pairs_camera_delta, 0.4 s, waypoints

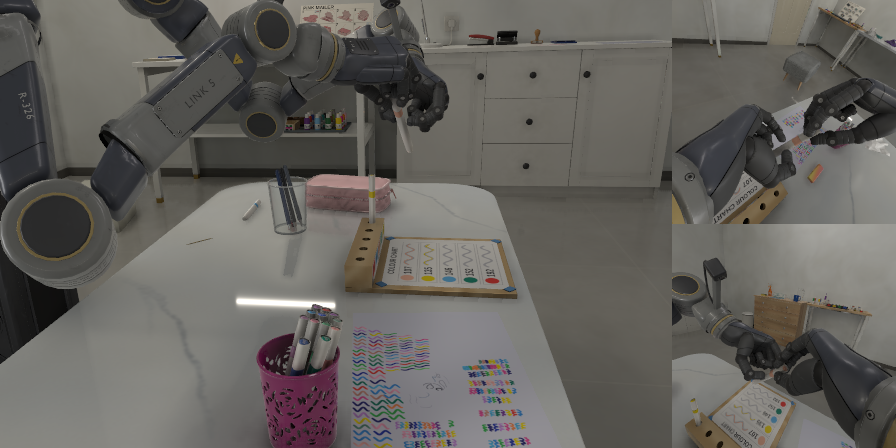R 79 -178 809, 35 48 81, 88 -46 -11, 2, tips 16 38 124, 24 55 125, 6 56 125, -10 42 56, -22 42 51. L 98 -146 850, -47 80 -39, -84 -27 46, 7, tips 18 -30 108, 18 -58 108, 7 -45 64, -10 -43 57, -21 -41 52. Base. Camera 404, -3 -94 -33

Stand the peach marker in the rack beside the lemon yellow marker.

R: position x=+0 y=+0 z=+0 grip=-2 thumb thumb_x=+0 thumb_y=+10 thumb_z=-3 index index_x=-1 index_y=-5 index_z=-2 middle middle_x=+0 middle_y=-5 middle_z=-3 ring ring_x=+0 ring_y=+2 ring_z=-1 little little_x=+0 little_y=+0 little_z=+0 | L: position x=+0 y=+0 z=+0 grip=+7 thumb thumb_x=+0 thumb_y=+3 thumb_z=-1 index index_x=-2 index_y=-10 index_z=-1 middle middle_x=+0 middle_y=+1 middle_z=+9 ring ring_x=+0 ring_y=+2 ring_z=+4 little little_x=+0 little_y=+1 little_z=+4 | base forward=+0 left=+0 turn_left=+0.0
